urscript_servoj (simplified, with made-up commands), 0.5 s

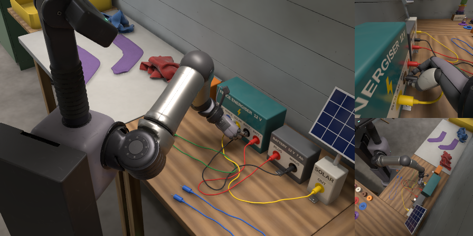R joints 117 7 11 90 98 65 35, 538 -291 56, 60 -43 -67, -68 -72 -14, 1, tips 5 29 103, 14 49 107, 6 37 53, -9 36 46. Torso joints 760. Base. Camera -512 -517 974, 71 32 -63, 42 -91 0
servoj([2.0503, 0.1262, 0.1889, 1.5644, 1.7130, 1.1322, 0.6087])
rq_move(251)
set_thumb([0.005, 0.029, 0.103])
set_index([0.014, 0.049, 0.107])
set_middle([0.006, 0.037, 0.053])
set_ring([-0.009, 0.036, 0.046])
set_torso([0.760])
set_base([0.000, 0.000, 0.0000])

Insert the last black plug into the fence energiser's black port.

servoj([2.0296, 0.1583, 0.2102, 1.4882, 1.7477, 1.1177, 0.5975])
rq_move(255)
set_thumb([0.016, 0.062, 0.087])
set_index([0.021, 0.012, 0.084])
set_base([0.000, 0.000, 0.0005])
